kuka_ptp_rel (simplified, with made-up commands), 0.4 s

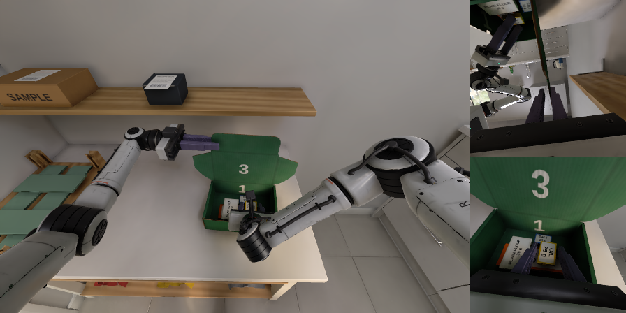R joints 80 10 -128 107 23 -82 129, 477 -58 809, 72 -6 -69, -9 -100 0, 55. L joints 50 14 -15 43 110 -95 91, 571 60 1030, -9 -100 0, 100 -9 0, 16. Torso joints 403. Base. Head 0 44. Camera 152 0 1377, 72 0 -69, 0 -100 0

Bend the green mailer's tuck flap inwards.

R: PTP_REL {A1 6.93, A2 3.61, A3 2.23, A4 8.07, A5 4.44, A6 -1.05, A7 -2.98}
L: PTP_REL {A1 -0.14, A2 0.08, A3 0.05, A4 0.96, A5 0.07, A6 0.23, A7 0.78}
L: GRIP(0.3)
SET_torso({t1 -3.8})
